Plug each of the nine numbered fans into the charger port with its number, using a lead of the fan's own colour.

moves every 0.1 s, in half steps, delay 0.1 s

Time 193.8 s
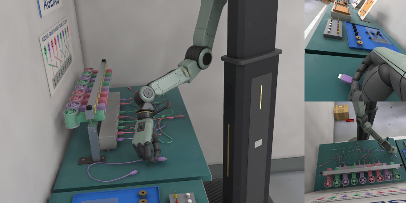C522 R493670526528595487462499408000t522546628i525564630m508553579r487550571e546596619

hold
R500500500
hold
R506492504502506499500
R518478512502514499500
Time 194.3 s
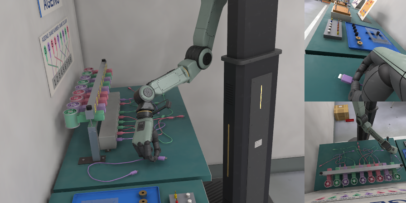C522 R493670526528595488462499408000t522546628i525564630m508554577r487550569e546596619

R530466520502524499500
R538458529501530497500t501504499m500500499r500501499
R540452538503536497500t501505498i501495498
R537450547502542495500t501506497i501494497
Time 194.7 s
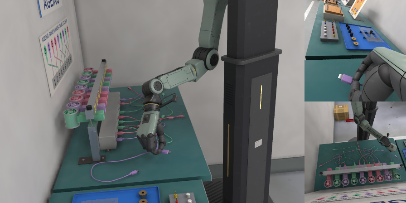C522 R498663530527595484447501415000t522546628i525564630m508554577r487551569e557600627

R532448556500546494500t501507497i502493497
R531448567497550493500t501508496i502492496
R529446579494556492500
R525448589494560492500t501509496
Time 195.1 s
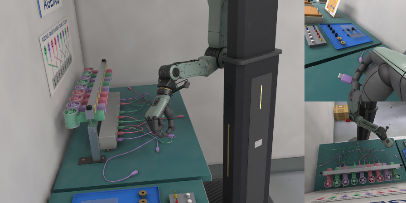C522 R505652542524594475421503438000t523546628i526564631m508554576r486551568e572603642

R520452594494562492500m500500499
R515456593493562494500
R514460594494562496500
R508464596497562497500
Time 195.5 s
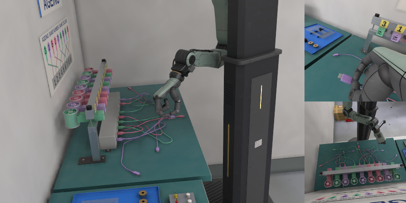C522 R509640562513591461402506480000t523546629i526564631m508554576r486551568e587601658

R503468601497562499500
R497474601500560500500
R493482601504560500500
R487492599506558500500
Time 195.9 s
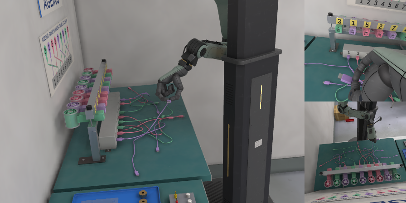C522 R509633583495589456404507526000t523546629i526564631m508554575r486551568e596597671

R481498599508556499500
R477506599507554497500
R476514597507552497500
R475522595510550498500
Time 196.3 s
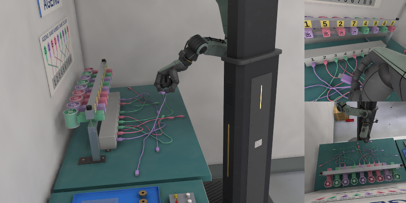C522 R505632605478591464423506563000t523547629i526564631m508554575r486551568e600596672

R472526592510548498500
R468534589508546499500
R466540588506544498500
R460544586506542498500
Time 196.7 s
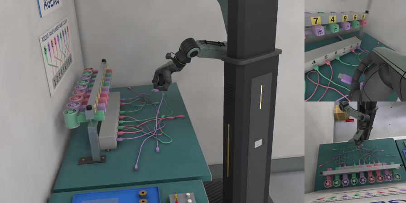C522 R498637626470593478450504586000t523547629i526564631m508554575r486551568e603597665

R456548581507542497500
R449552574507538495500
R439554567506534493500
R431554557505530491500
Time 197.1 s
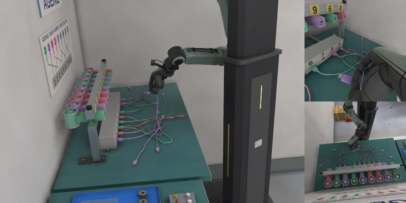C522 R488647644467594490477503597000t523547629i526564631m508554575r486551568e597600653

R424554547503526488500
R422552535502520488500
R424550526502516488500
R435544516501510491500
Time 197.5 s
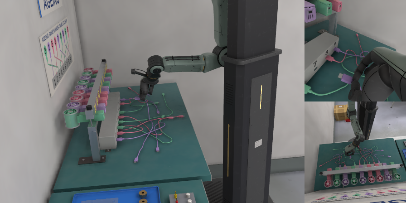C522 R473659655473596497497502600000t523547629i526564631m508554575r486551568e577603644

R446538510500506496500
R460532504501502497500
R472526496
R483516496
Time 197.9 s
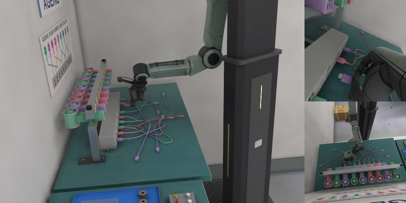C522 R461668657478598499502502600000t523547629i526564631m508554575r486551568e561602641

hold
Rt501507497i500493496r500501499
Rt500504498i499495498
Ri500496498m500500501
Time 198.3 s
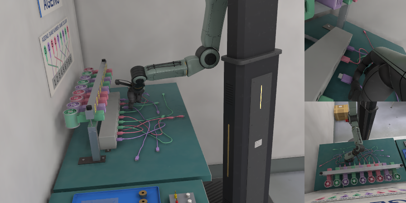C522 R459670657478598499502502600000t523547629i526564631m508554575r486552568e559602641

R494500500496500502500r500499501
R487500501492498501500i501495497m500500502
R487500501492498501500m500500501
R489500500
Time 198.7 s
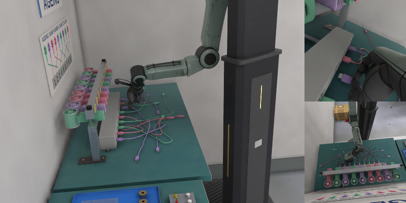C522 R457670657477597496501505600000t522546629i525564631m508554576r486551568e558602641

R491500499
R491500499
R489500500
R488498498
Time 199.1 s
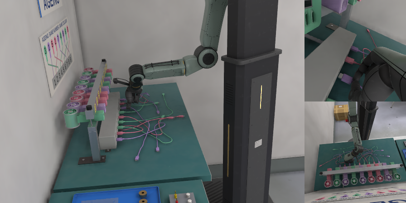C522 R455670656477597494501506600000t522546629i525564631m508554577r486551568e557602641

R486498497
R481498497
R476498495m500500501r500500501
R472498495m500499503r500499503
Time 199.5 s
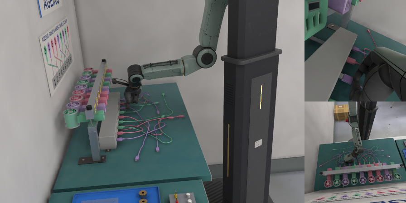C522 R454670656478597494501506600000t521546628i525564631m508554577r486551568e555601641

R470496495i501495498
Rm500499503r500499503
R475496497m500500502
R483496501t501505498i501494497
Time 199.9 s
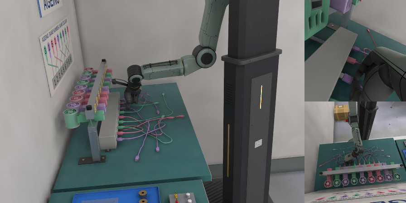C522 R454671656478597494502506600000t521547628i525565631m508553580r487550571e554601641

R486496502
R487498501t502506497i502493496m500500499r500500499
hold
Rt502507497i502492496m500501498r500501498
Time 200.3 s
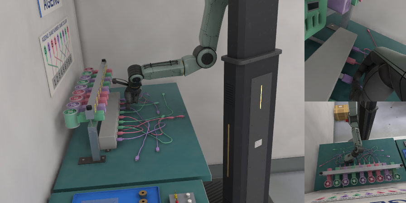C522 R454670656477597494501506600000t521547628i525565631m508553581r487550572e555601641

hold
Rt501508496i501491495m500501498r500501498
hold
R490498498i501490494m500500497r500501498
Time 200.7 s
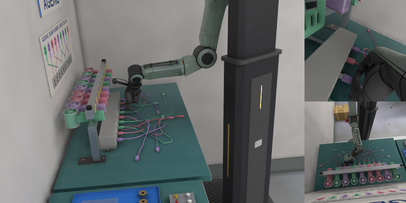C522 R454670657477597494501506600000t522547628i526565631m508554579r487551570e555601641

R497498499
R503498501
R507500501
R515500500501498502500t502507497i502492496r500500499
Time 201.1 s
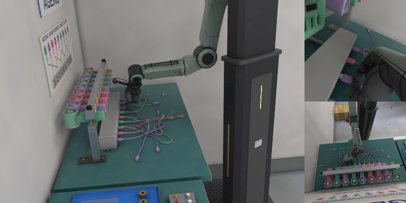C522 R454670656477597494501506600000t522547628i525564631m508554576r486552568e556602641

R520502500503496503500t501504498i501495497
R522502501505496502500
R520502502503496503500r500500501
R507502501503498503500
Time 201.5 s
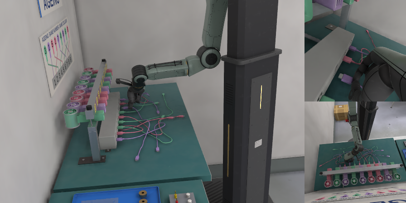C522 R458670657476597496499504600000t522547629i525564631m508554576r486552567e561602642

R491502499m500500501
R488500498
hold
hold
